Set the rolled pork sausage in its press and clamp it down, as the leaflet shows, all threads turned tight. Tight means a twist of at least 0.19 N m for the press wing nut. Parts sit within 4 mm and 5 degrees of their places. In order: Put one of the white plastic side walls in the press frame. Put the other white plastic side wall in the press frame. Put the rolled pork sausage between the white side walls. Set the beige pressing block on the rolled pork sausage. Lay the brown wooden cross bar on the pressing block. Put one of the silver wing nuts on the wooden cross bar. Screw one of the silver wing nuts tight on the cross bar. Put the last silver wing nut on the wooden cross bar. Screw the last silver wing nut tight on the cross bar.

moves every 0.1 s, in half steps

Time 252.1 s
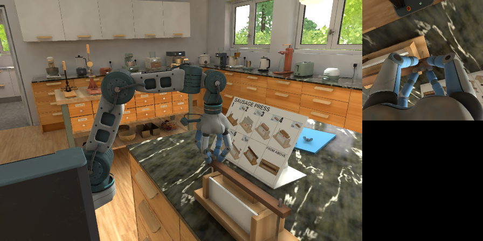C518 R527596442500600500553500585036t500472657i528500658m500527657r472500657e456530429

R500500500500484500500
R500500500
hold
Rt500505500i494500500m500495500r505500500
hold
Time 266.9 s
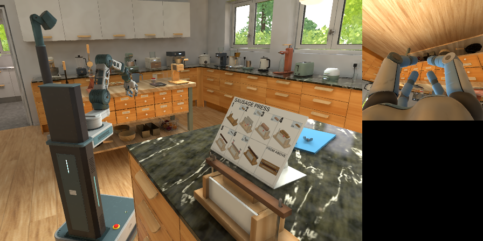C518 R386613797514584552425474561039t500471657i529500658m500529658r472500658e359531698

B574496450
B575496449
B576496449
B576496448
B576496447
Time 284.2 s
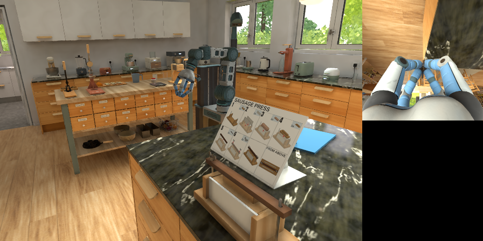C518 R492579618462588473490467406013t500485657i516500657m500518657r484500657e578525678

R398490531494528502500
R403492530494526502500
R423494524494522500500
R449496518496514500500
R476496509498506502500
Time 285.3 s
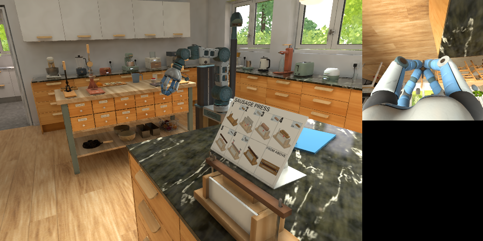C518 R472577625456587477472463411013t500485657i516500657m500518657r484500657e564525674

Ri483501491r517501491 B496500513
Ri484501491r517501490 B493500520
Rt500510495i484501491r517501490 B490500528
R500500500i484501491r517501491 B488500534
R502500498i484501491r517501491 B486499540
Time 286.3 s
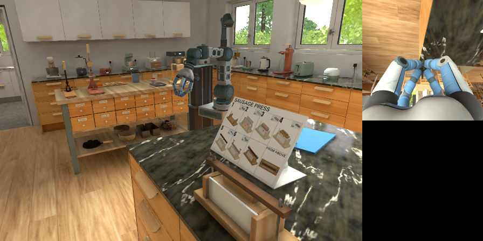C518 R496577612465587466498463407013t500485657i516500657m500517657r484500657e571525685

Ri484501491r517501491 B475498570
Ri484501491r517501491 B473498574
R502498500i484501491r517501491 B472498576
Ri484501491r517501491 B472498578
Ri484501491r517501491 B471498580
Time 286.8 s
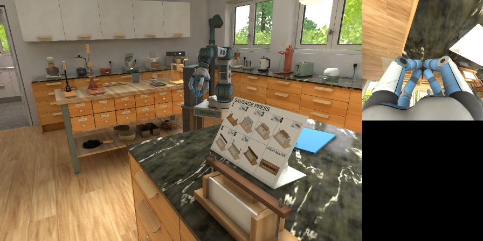C518 R523577607476587457525463411013t500485657i516500657m500517657r484500657e574525698

R500500500i484501491r517501491 B470498582
Ri484501491r517501491 B470497584
Ri484501491r517501491 B470497585
Ri484501491r517501491 B470497582
Ri484501491r517501491 B470498580
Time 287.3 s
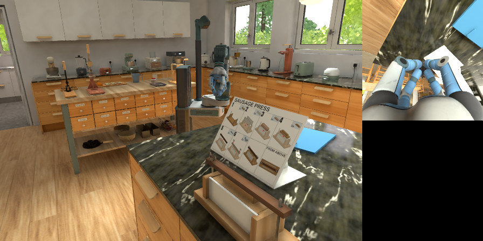C518 R554577611491587452552463423013t500485657i516500657m500517657r484500657e573525713

Ri484501491r517501491 B470498580
Ri484501491r517501491 B471498580
Ri484501491r517501491 B472498578
Ri484501491r517501491 B473498574
Ri484501491r517501491 B475498571
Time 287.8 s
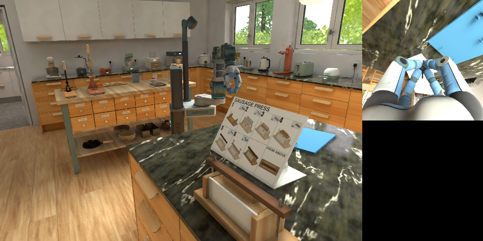C518 R579577622505587451572463442013t500485657i516500657m500517657r484500657e567525726

Ri484501491r517501491 B476498567
R500500500i484501491r517501491 B477498562
Ri484501491r517501491 B479498556
Ri484501491r517501491 B482498551
Ri484501491r517501491 B484498546
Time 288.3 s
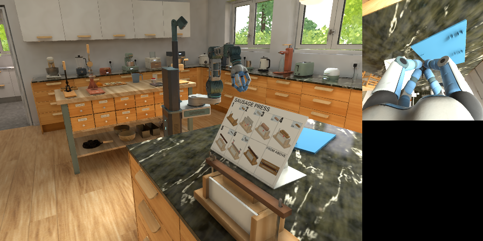C518 R596577636516587453584463460013t500485657i516500657m500517657r484500657e561525734

Ri484501491r517501491 B485499541
Ri484501491r517501491 B487499534
R498500498i484501491r517501491 B490499528
Ri484501491r517501491 B492499523
Ri484501491r517501491 B495499516
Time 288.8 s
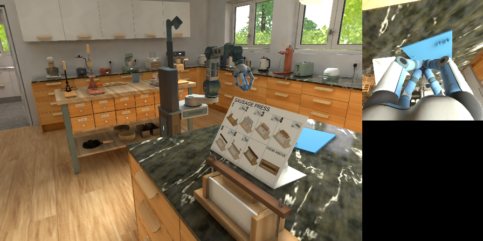C518 R603577645522587456588463470013t500485657i516500657m500517657r484500657e556525738

Ri484501491r517501491 B497499509
R500500500i484501491r517501491 B498499504
Ri484501491r517501491 B494499503
Ri484501491m501482490r517501491 B487499504
Ri484501491m501482490r517501491 B479499504
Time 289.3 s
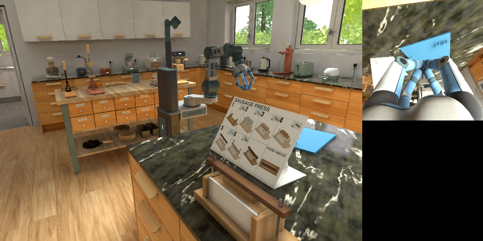C518 R603577646523587456589463473013t500485657i516500657m500517657r484500657e553525737

Ri484501491m501482490r517501491 B471499502
Ri484501491m501482490r517501491 B464499501
Ri484501491m501482490r517501491 B457500502
Ri484501491m501482490r517501491 B451500504
Ri484501491m501482490r517501491 B446500507
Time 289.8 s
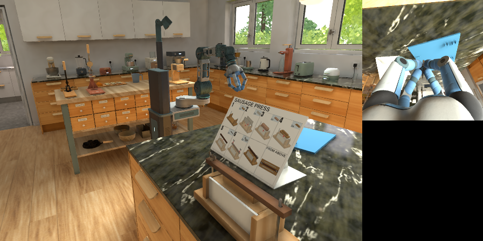C518 R588577638525587457590463476013t500485657i516500657m500517657r484500657e536525728

Ri484501491m501482490r517501491 B441500510
Ri484501491m501482490r517501491 B437500511
Ri484501491m501482490r517501491 B434500512
Ri484501491m501482490r517501491 B431500513
Ri484501491m501482490r517501491 B430500514
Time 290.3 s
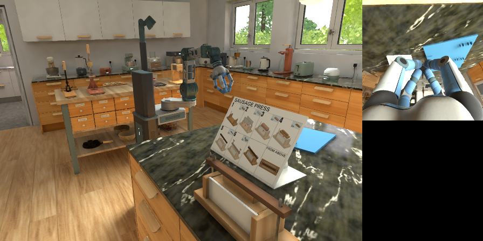C518 R563577625527587459591463480013t500485657i516500657m500517657r484500657e507525712

Ri484501491m501482490r517501491 B429500515
Ri484501491m501482490r517501491 B429499516
Ri484501491m501482490r517501491 B429499517
Ri484501491m501482490r517501491 B431499515
Ri484501491m501482490r517501491 B434500514
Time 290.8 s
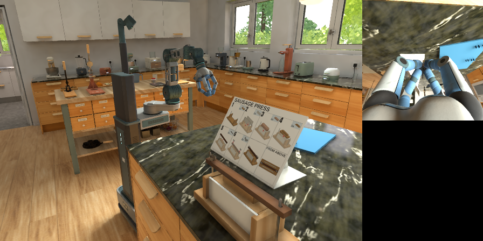C518 R537577609529587460592463486013t500485657i516500657m500517657r484500657e476525693

Ri484501491m501482490r517501491 B438500514
Ri484501491m501482490r517501491 B442500515
Ri484501491m501482490r517501491 B446499514
Ri484501491m501482490r517501491 B452500512
Ri484501491m501482490r517501491 B458500509
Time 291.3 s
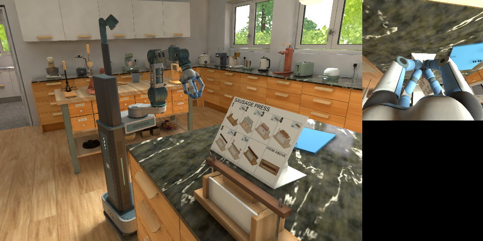C518 R517577595531587462592463490013t500485657i516500657m500517657r484500657e452525676

Ri484501491m501482490r517501491 B465500508
Ri484501491m501482490r517501491 B472500508
B479500505
B486500504
hold
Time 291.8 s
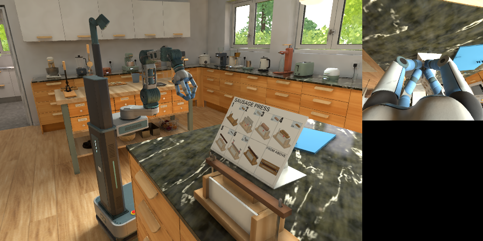C518 R508577588532587463592463492013t500485657i516500657m500517657r484500657e441525667

B497500503
B494500507
B488500512
B482500517
B477499522
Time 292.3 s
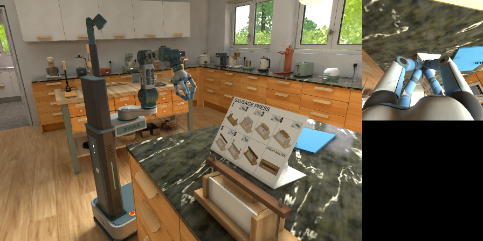C518 R507577589533587463593463495013t500485657i516500657m500517657r484500657e437525665

B472499526
B467499529
R500500500 B462499532
B458499538
B453498542
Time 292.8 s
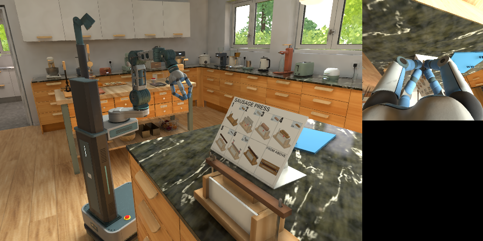C518 R502577590537587468593463506013t500485657i516500657m500517657r484500657e423525658

B449498547
B445497550
B442497552
B439497554
R500498500 B436497556
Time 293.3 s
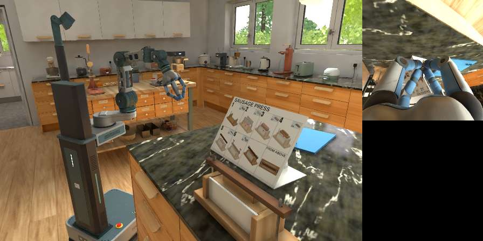C518 R494577591543587475590463524013t500485657i516500657m500517657r484500657e403525643

B433496561
B431496563
B429496563
B428496564
B427495567
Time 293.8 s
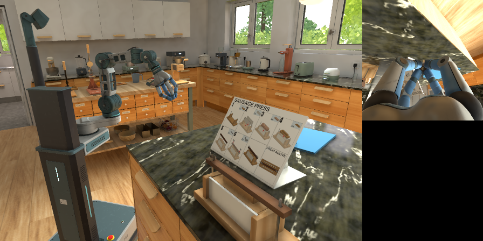C518 R483577590547587486581463545013t500485657i516500657m500517657r484500657e383525618

B426495567
B426495565
B426495565
B427495565
B428495564
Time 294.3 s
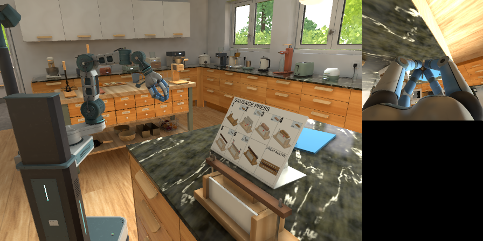C518 R472577587549587499567463564013t500485657i516500657m500517657r484500657e368525588

B430495562
B431496560
B433496558
B436496557
B439496556
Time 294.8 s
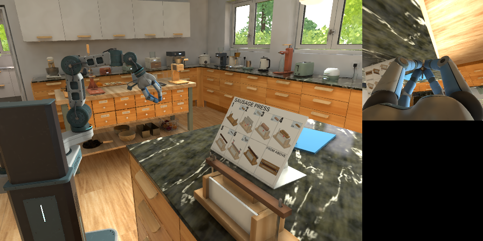C518 R463577580548587511550463578013t500485657i516500657m500517657r484500657e362525558

B442496551
B446497547
B450497542
B453497539
R500500500 B458498535
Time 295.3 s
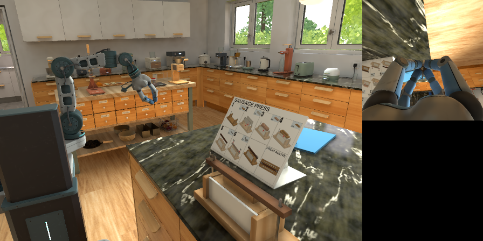C518 R457577575545587520534463586013t500485657i516500657m500517657r484500657e362525533

B463498529
B467499525
B472499521
B477499516
R500500500 B482499512
